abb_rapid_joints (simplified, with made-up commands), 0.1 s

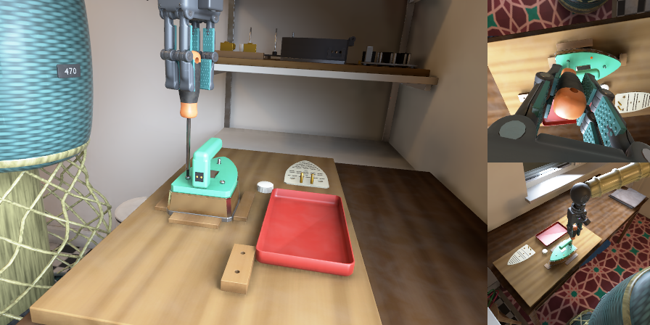R joints 130 43 62 128 -66 -74 -90, 547 -111 238, 0 0 -100, 26 96 0, 31. Torso joints 548. Camera 798 -593 280, -29 90 -31, 94 32 5
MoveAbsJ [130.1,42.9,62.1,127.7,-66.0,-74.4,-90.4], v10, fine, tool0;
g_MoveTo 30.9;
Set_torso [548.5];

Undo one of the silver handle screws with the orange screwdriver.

MoveAbsJ [131.2,42.8,61.5,127.7,-65.2,-74.2,-84.4], v50, fine, tool0;
g_MoveTo 21.1;
